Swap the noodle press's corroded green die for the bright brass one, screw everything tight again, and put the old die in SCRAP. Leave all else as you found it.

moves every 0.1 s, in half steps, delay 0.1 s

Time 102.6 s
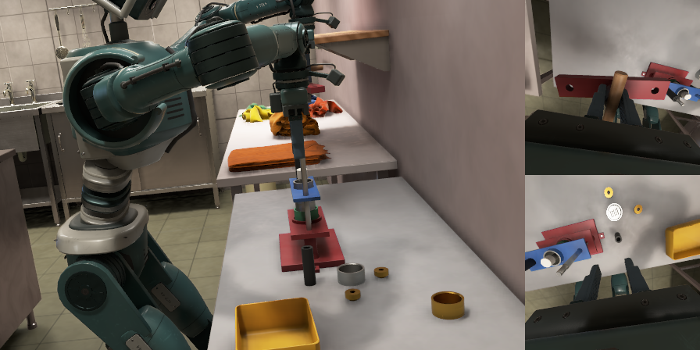C513 R511559546500600500501500400041e489506477 L525538657499600500502500400022e465494700

R504476596
R505490600
R504498603
R504500603e533484597
R504500603
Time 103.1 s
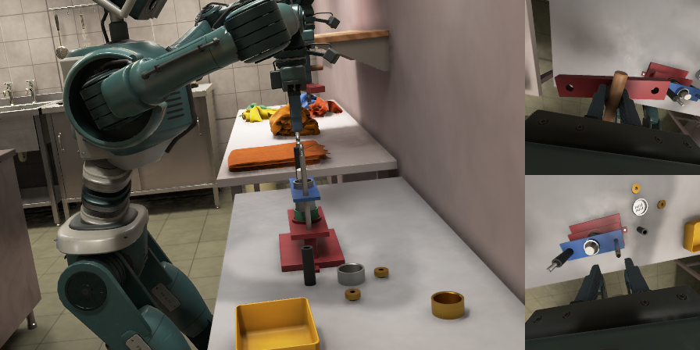C513 R512554573499600500501500400041e501502502 L525538657499600500502500400022e465494700

R504502603
R503510601
R502524591
R501548556
R501566518
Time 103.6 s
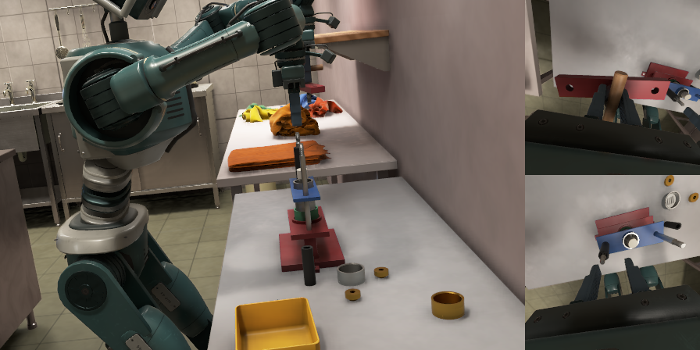C513 R513558599499600500501500400041e505504525 L525538658499600500502500400022e465494700

R502568499
R499562498
R498548501
R498532501
R499516498
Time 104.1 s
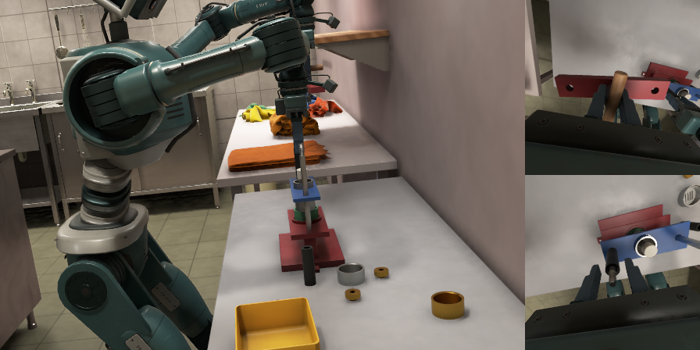C513 R513574600499600500500500400041e507511526 L525538658499600500502500400022e465494700

hold
hold
R500498500499500498460
hold
R500500500500500500500
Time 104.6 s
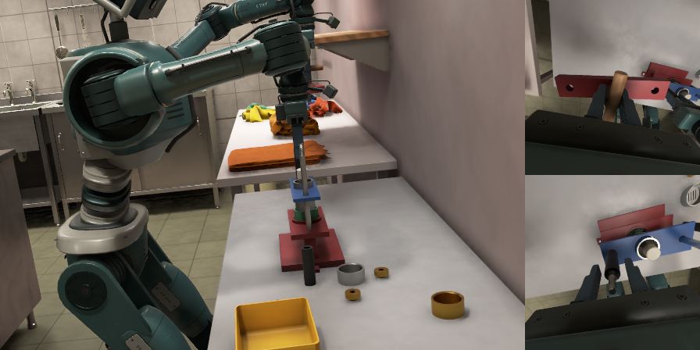C513 R513575600500600500500500400032e507511526 L525538657499600500502500400022e465494700

hold
hold
hold
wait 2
R500486500e498488499
R500468500e496478499
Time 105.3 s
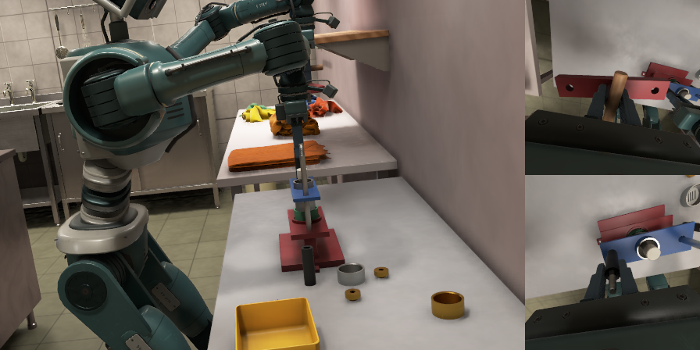C513 R513574600500600500500500400022e507510526 L525538657499600500502500400022e465494700

R500448500e493470498
R500436500
R500430500
R500430500
R500432500
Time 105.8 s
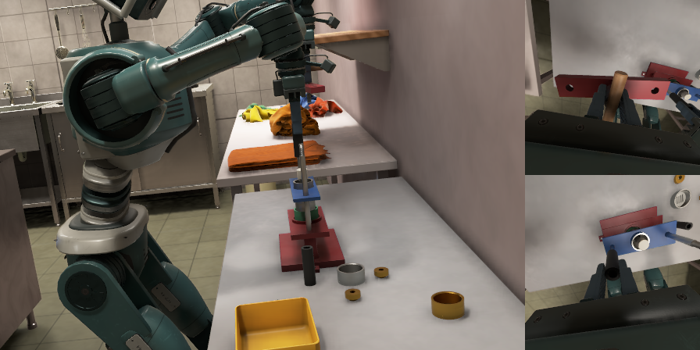C513 R514557600500600500500500400022e505502525 L525538657499600500502500400022e465494700

R499432498
R500428494
R500428484
R502440454
R503456420
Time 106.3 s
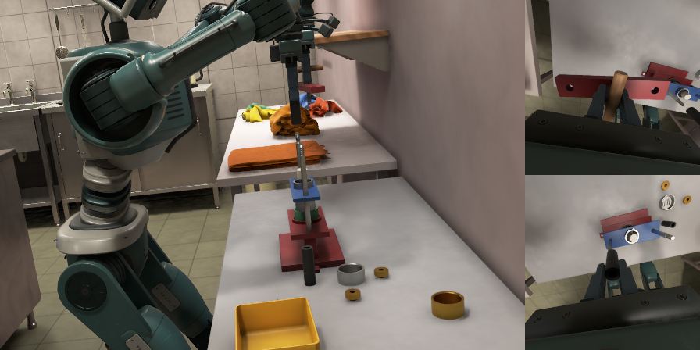C513 R514539595500600500501500400022e502494522 L525538658499600500502500400022e465494700

R502478402e486492411
R500494396
R501504398
R501512398
R501520398
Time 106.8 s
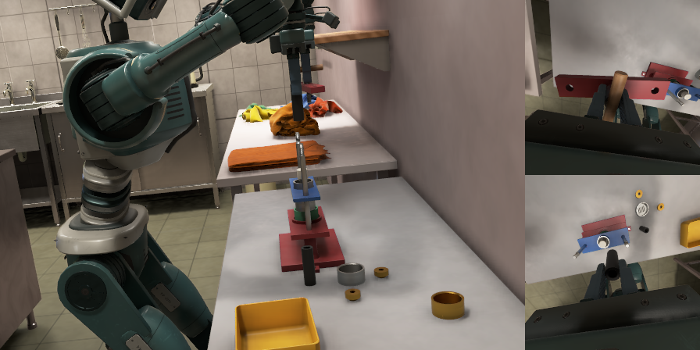C513 R514537568500600501501501400022e497496496 L525538658499600500502500400022e465494700

R501526400e465526412
R500534402e460528418
R501544406e458534422
R501556413
R500562419
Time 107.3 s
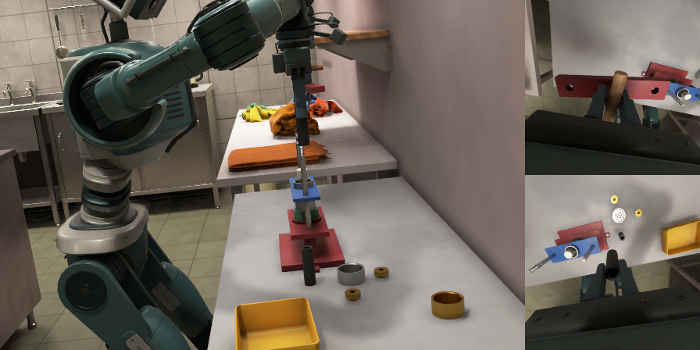C513 R515548542500600501501501400022e486506474 L525538657499600500502500400022e465494700

R501572427
R501578435
R500586446
R500592454
R498596463e476534480
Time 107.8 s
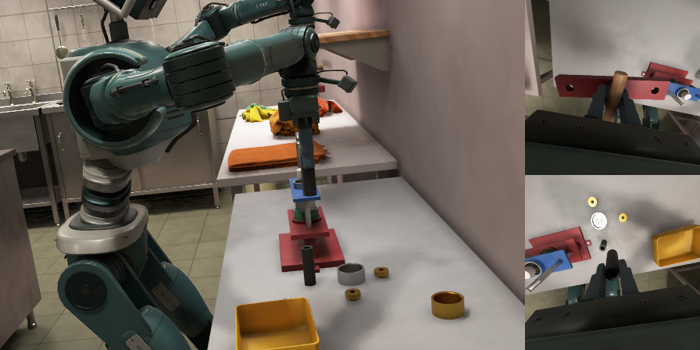C513 R515570525500600500501500400022e476518462 L525538657499600500502500400022e465494700

R500596471e481532484
R500598477500500500500e489534491
R500600484e495530495
R499596490
R498586494
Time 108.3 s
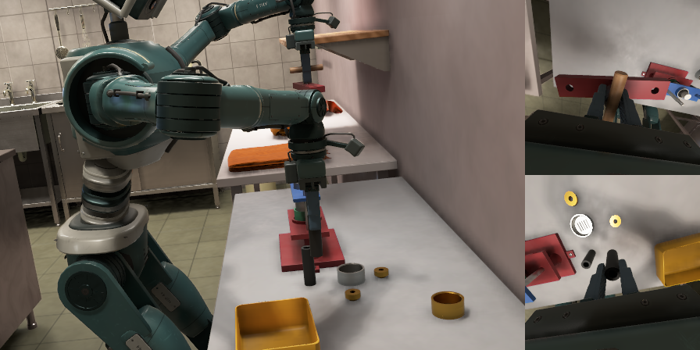C513 R515597520499600500500500400022e473527460 L525538657499600500502500400022e465494700

R498564499
R500542500
R500520500
hold
hold
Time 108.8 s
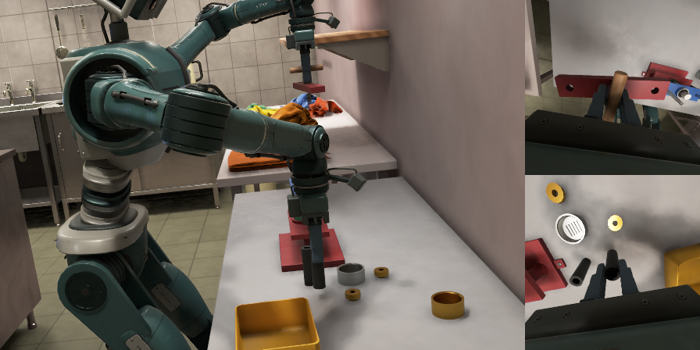C513 R515608520500600500500500400022e474531460 L525538657499600500502500400022e465494700

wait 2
R502508499
R502516499
R500520500
R500518500
R500518500
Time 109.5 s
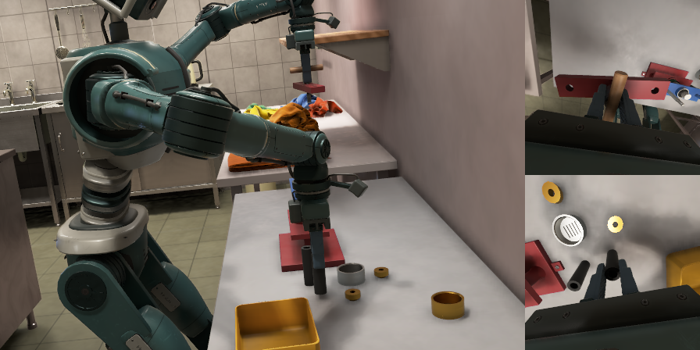C513 R515611520500600500500500400022e475532461 L525538657499600500502500400022e465494700

R500516500502500499519
hold
R499502498
hold
hold
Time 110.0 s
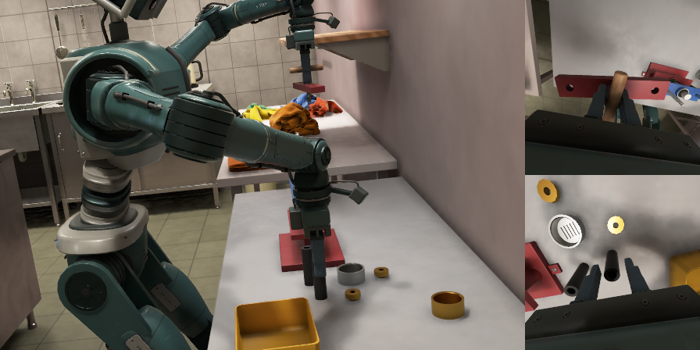C513 R515614519500600501500501400041e475533461 L525538657499600500502500400022e465494700

hold
R500486500
R500466500
R500444500
R501426502
R503410510
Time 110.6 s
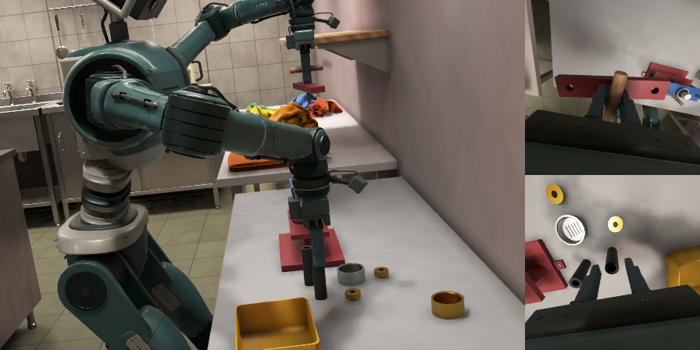C513 R515607520500600501500501400041e474531460 L525538657499600500502500400022e465494700

R505402519e509462504
R512404534498500501500e526460518
R515412548e540462531
R518428566
R524440580
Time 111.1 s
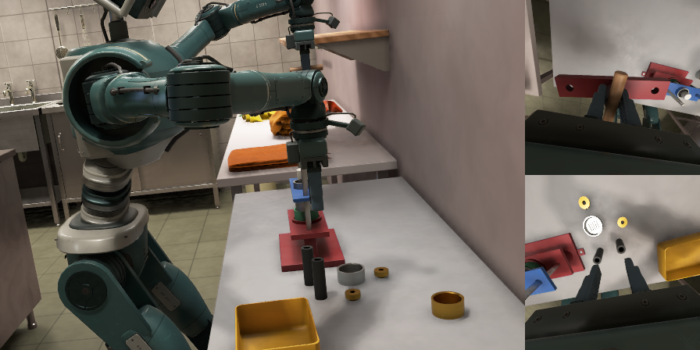C513 R518580528500600500500500400041e481520466 L525538657499600500502500400022e465494700

R528460592
R529476598
R530490600
R528496600
R522500602e548492590
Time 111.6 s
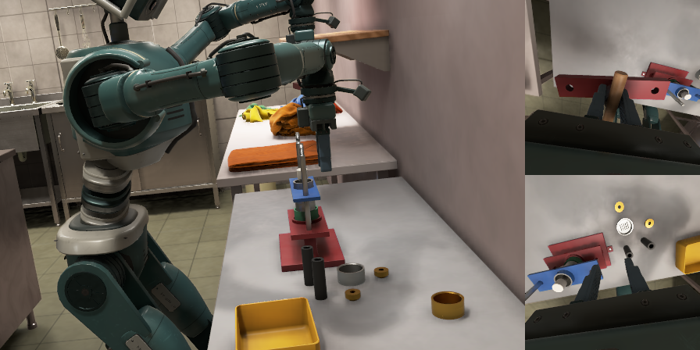C513 R525572554499600500500500400041e498516488 L525538657499600500502500400022e465494700

R516500603
R501500601501500498500
R480502593
R446506559
R420512524
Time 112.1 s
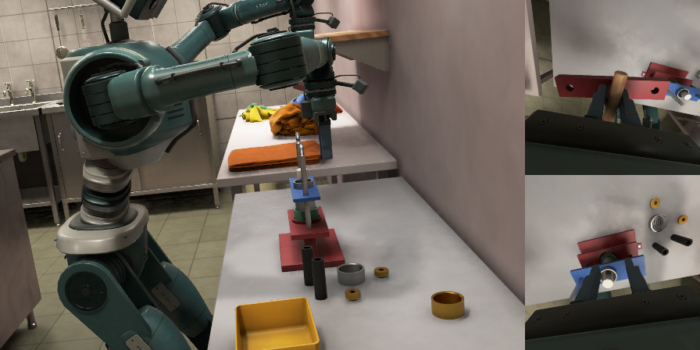C513 R525572581500600500500500400041e506515508 L525538658499600500502500400022e465494700

R437532503
R468550498
R489548499
R498534499
R499518498
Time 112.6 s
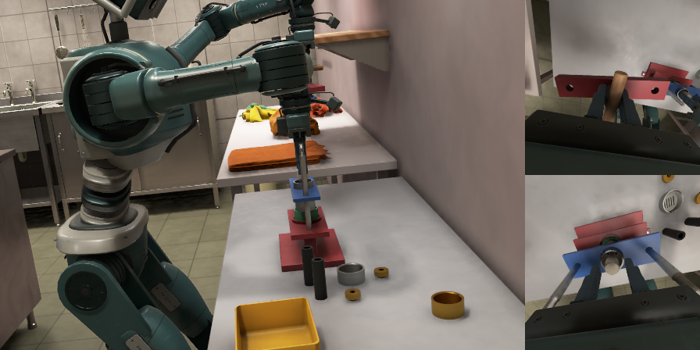C513 R513582582500600500500500400041e506520507 L525538657499600500502500400022e465494700

hold
R500500500
R500500500500500500460
hold
hold
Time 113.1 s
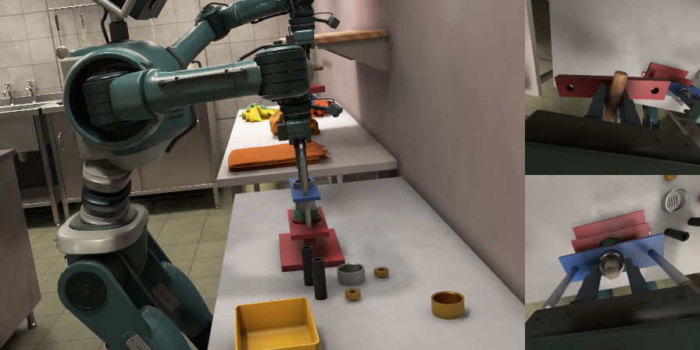C513 R514583582500600500500500400034e506521507 L525538657499600500502500400022e465494700

hold
hold
hold
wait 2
R500482500
R500464500
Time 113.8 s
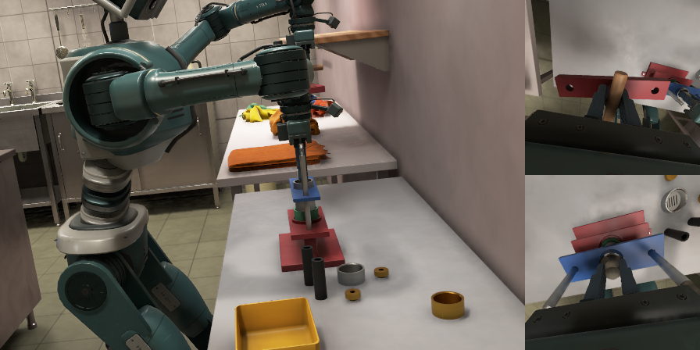C513 R514583582500600500500500400022e506520507 L525538657499600500502500400022e465494700

R500446500
R500434500e495460497
R500428500
R498428499
R485432500
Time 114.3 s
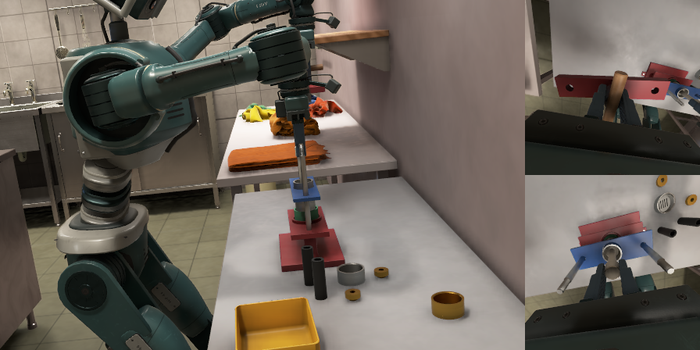C513 R514567582500600500500500400022e505511507 L525538657499600500502500400022e465494700

R468438498
R438460492
R416482480
R425496448
R452500416e471498417
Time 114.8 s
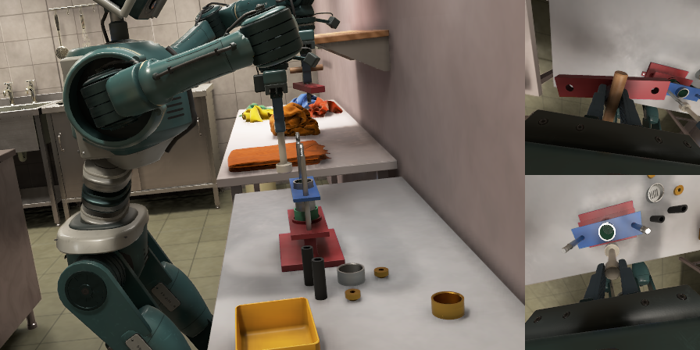C513 R499555579501600500501500400022e502505501 L525538658499600500502500400022e465494700

R477502396e457506398
R495506391e450520394
R503524398e445532401
R505546407e444540412
R504572424e452550430
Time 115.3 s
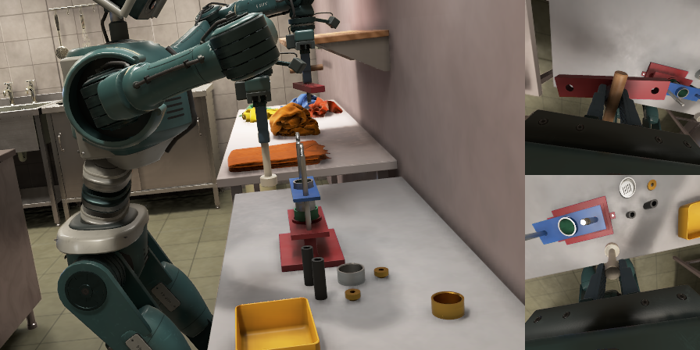C513 R495559552500600501500501400022e489512475 L525538657499600500502500400022e465494700

R503588445e463554450
R501600465e474548466
R499602475
R500600485500500500500
R500592492
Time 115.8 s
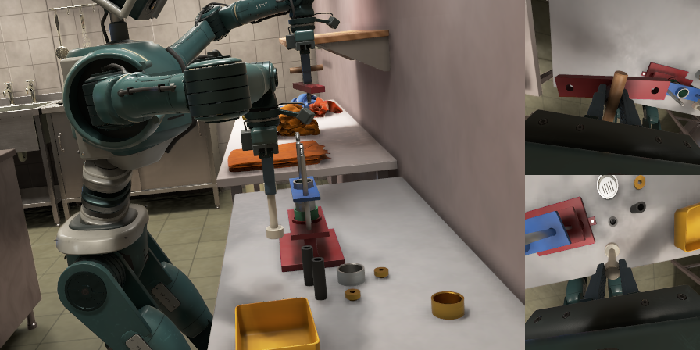C513 R496585540500600500500500400022e482525466 L525538658499600500502500400022e465494700

R499570496
R500544500
R500520500
R500506500
hold
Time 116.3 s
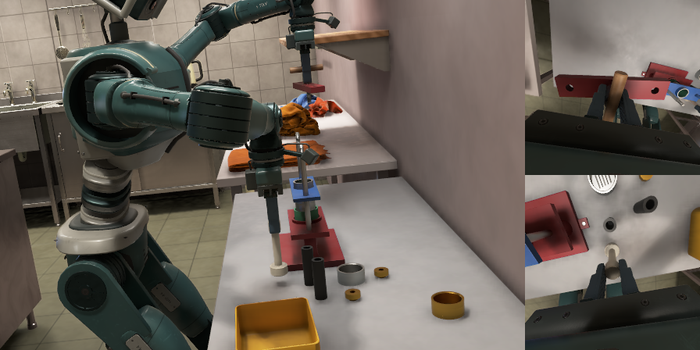C513 R496598539500600500500500400022e482531467 L525538657499600500502500400022e465494700

hold
R500506500
R498516501
R498520501
R500518500
R500516500
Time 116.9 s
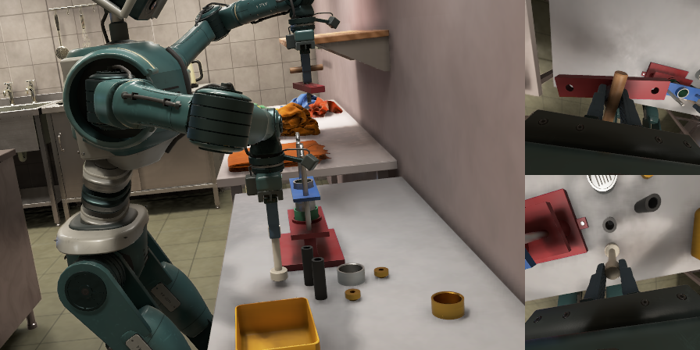C513 R496602539500600500500500400022e482533467 L525538657499600500502500400022e465494700

R500516500500500500520
R500510500
hold
hold
hold
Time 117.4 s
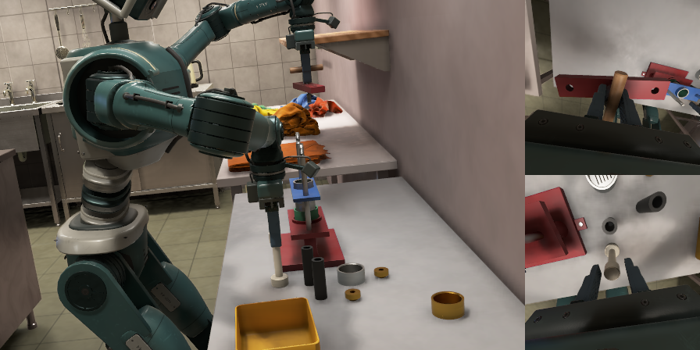C513 R496604539500600500500500400042e483534467 L525538657499600500502500400022e465494700

hold
R500486500
R500468500
R498446501500508500500
R499430504500518500533
R497418518500536500500e513460509
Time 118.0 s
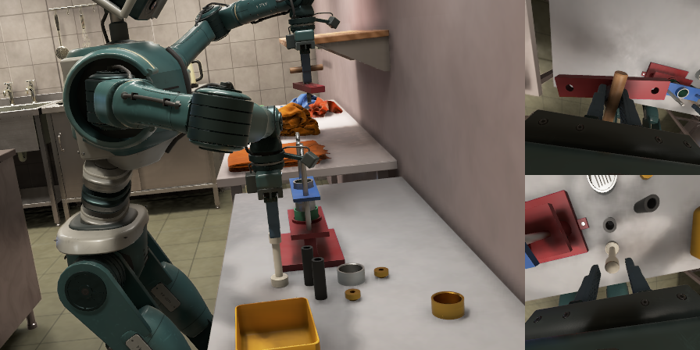C513 R496596540500600500496500400042e482529467 L525538657499600500502500400022e465494700

R491416534500550500500e528456525 Le499494498
R483434559500560500500e548464553
R481456580500568500500
R484476594500572500500
R492492598500574500500
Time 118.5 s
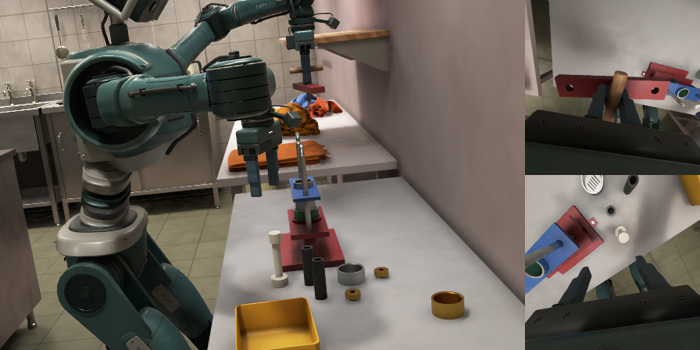C513 R493578554500600500446500416075e496521482 L525538657499600500502500400022e464494700

R512502594500576500500
R535502590502576499500
R557502580502572499500
R571502569502568499500
R579510559500560500500
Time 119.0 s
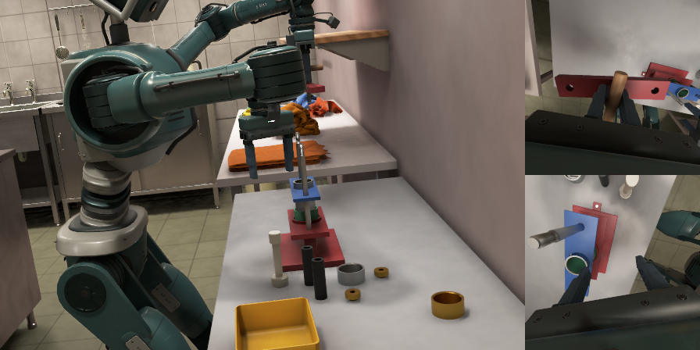C513 R501578579500600500405500468075e506521506 L525538657499600500502500400022e464494700

R574522550499550498500
R548538530501532498500
R520550511502514499500
R506546500
R502532499501500498460
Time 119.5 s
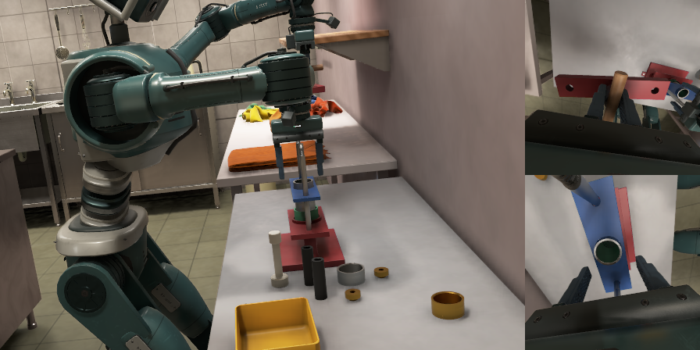C513 R513587588499600500400499500075e508526514 L525538657499600500502500400022e464494700

R500516500501500498460
R499506498500500500460
R499500498500500500460
R499500498500500500490
R499500498500500500490
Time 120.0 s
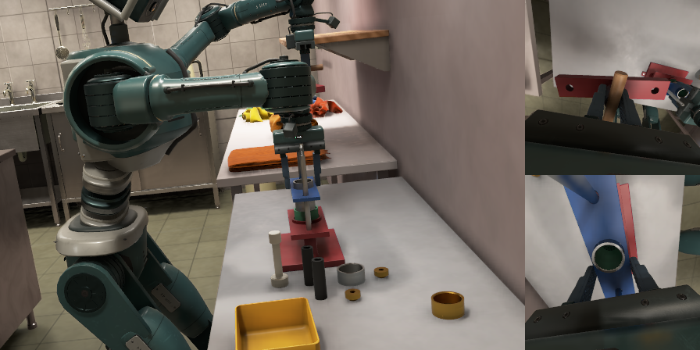C513 R513590588500600500400500500056e508527513 L525538657499600500502500400022e464494700

R499500498500500500490
hold
R500500500
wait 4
R500484500
R500464500
R500444500
R500430500
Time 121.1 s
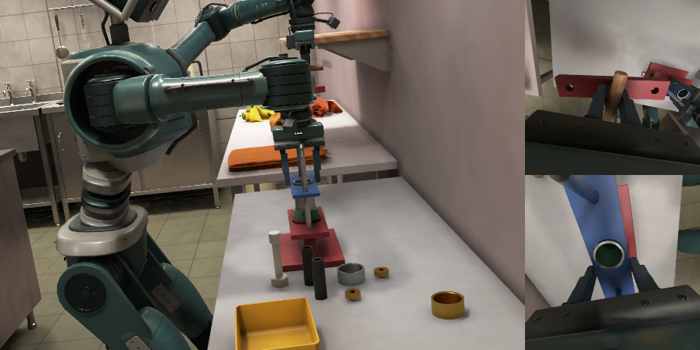C513 R513585588500600500400500500056e507524513 L525538657499600500502500400022e464494700

R500424500
R502424499
R500426500
R498426501
R489428505
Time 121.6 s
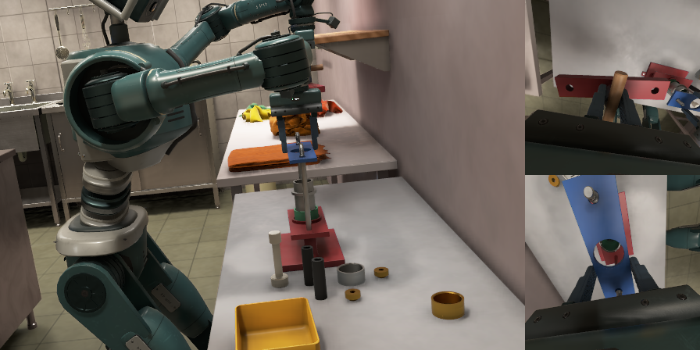C513 R513565588500600500400500500056e507514513 L525538657499600500502500400022e464494700

R475436513
R446462531
R420492547
R413524551
R418548548
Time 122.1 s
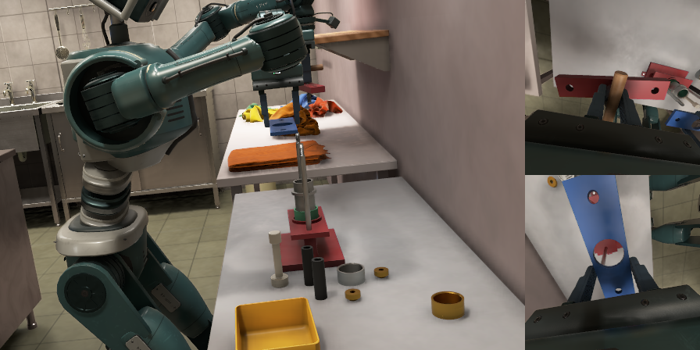C513 R503555594500600500400500500056e506508520 L525538657499600500502500400022e464494700

R432570540
R445584532
R455594525
R464598518
R475602513
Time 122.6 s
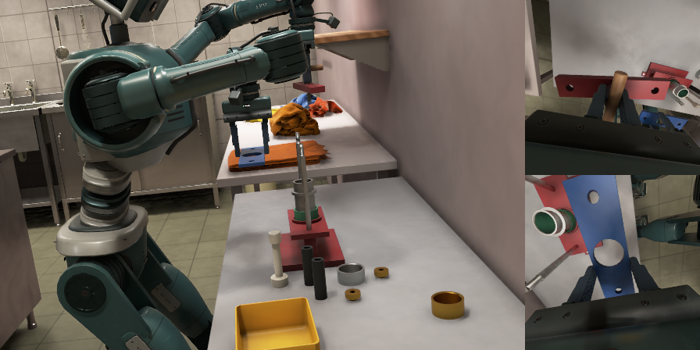C513 R484578605500600500400500500056e507519535 L525538657499600500502500400022e464494700

R480604512
R486606508
R489606505
R492600502
R496590501
